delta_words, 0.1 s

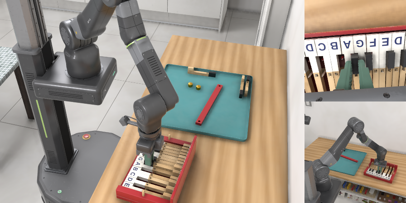R -15 905 804, 0 100 0, 34 0 94, 11. Base. Camera 965, 0 63 78, 100 1 0

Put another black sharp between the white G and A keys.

R down 6 close 11 B500500500
